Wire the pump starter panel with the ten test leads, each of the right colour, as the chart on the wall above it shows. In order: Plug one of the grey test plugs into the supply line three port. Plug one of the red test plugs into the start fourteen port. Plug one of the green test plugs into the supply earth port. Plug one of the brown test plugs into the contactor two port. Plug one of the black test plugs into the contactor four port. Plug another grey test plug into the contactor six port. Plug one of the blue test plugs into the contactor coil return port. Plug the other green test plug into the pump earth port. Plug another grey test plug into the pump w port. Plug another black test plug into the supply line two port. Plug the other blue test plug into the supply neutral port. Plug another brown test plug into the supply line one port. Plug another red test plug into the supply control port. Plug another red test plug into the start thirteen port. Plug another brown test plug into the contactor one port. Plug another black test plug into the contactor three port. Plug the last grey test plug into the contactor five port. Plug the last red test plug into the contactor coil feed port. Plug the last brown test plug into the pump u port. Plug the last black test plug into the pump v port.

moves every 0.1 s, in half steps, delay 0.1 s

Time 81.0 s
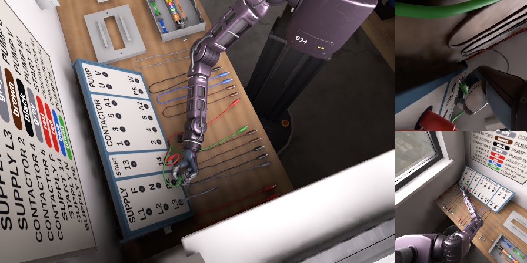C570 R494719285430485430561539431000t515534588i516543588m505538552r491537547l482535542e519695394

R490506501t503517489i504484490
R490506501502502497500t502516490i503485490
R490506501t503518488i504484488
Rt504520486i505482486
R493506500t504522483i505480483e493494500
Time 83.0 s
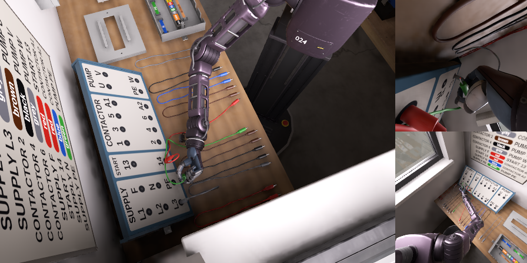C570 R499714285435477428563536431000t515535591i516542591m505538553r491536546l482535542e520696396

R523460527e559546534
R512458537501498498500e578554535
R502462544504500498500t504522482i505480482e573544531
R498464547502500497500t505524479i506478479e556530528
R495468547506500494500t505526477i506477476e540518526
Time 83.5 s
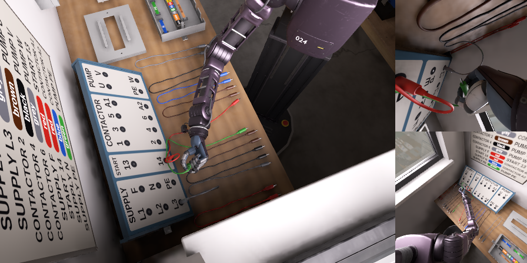C570 R502705294437477426565535433000t515536591i516542591m505538553r491536546l482535542e534706404

R494472549509500489500t505525478i506477478e532514524
R493474551513500484500t504521483i505480482e525510524
R495476552514502483500t504519485i505481484e513506523
R495478552517502482500t504522482i505479481e506502523
R496482550518502481500
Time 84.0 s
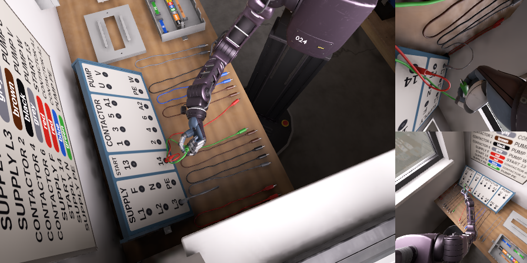C570 R500699306435491425569534436000t515536591i516543592m505538552r491536546l482535542e541709410

R500484548519502479500
R502488547519502479500
R507490550522504474500t504521483i505480482
R512490561528508466500
R521494566535512458500t504522482i505479481e475490520
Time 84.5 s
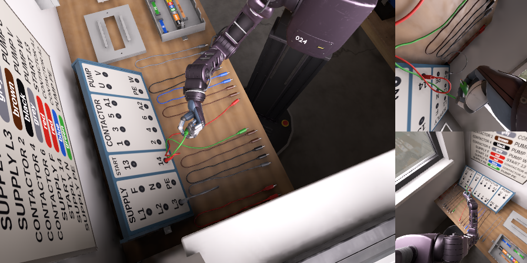C570 R500697319434518427574530440000t515536591i516543592m505538552r491536546l482535542e541709415

R529500565536514452500t505524479i506478478e450476532
R536506558535516451500t506525476i507476475e434464542
R542510549533516450500e429458542
R547514541533518450500e434454535
R552518534531520449500e438454529
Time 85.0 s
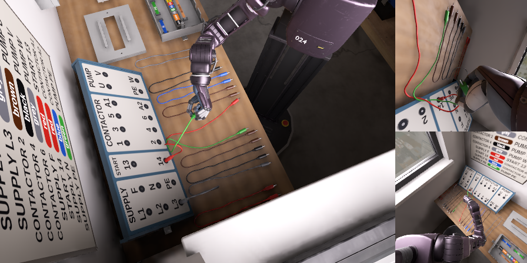C570 R510700336444566450576516436000t515536591i516543592m505538552r491536546l482535542e527701424

R554522531530520448500t506525476e445454526
R556524528528520447500e450456525
R557526526527520448500e457456522
R558530521525522447500e462458521
R560532518524522446500e468462520
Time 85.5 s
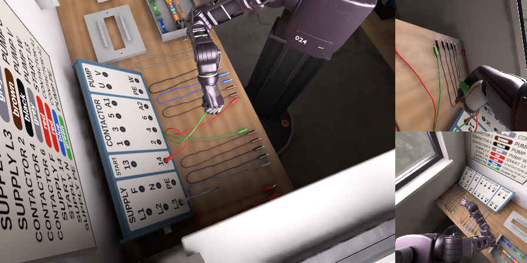C570 R523706343469592475568503427000t515536591i516543592m505538552r491536546l482535542e517692429

R562536515524522446500e477468516
R562542515524520446500e497490515
R557552516521520447500e521516516
R547554512521520447500t505524478i506477477e533530512
R533550505523518451500t504521482i505479481
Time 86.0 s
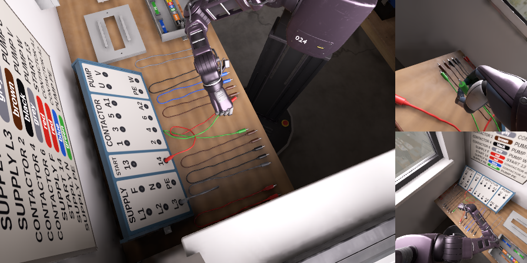C570 R538717348512599496551491415000t515536591i516543592m505538552r491536546l482535542e514688432

R522544500525514452500t504519485i505481484
R518542498526514453500e509514487
R514534497521512461500t504520484e498502489
R508518498512506479500e494496494
hold
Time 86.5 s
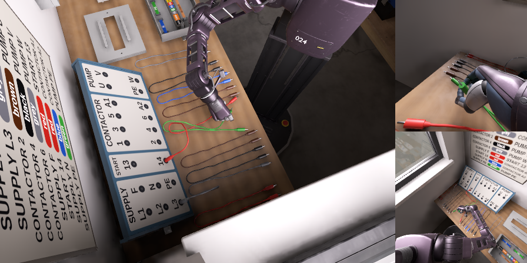C570 R544727349549587511537491407000t514536591i516543592m505538552r491536546l482535542e518693431

R503500499
hold
hold
hold
hold
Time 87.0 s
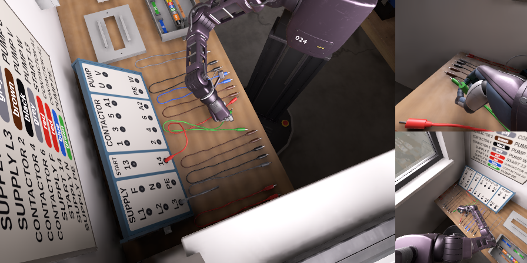C570 R544727349550586511537491407000t514536591i516543592m505538552r491536546l482535542e518692430

R503516502505500503500
R504532505509500504500
R506542506511500505500
R506540506511500505500t504519485
R504526505t502510494i502491492m500499502r500499501l500499501
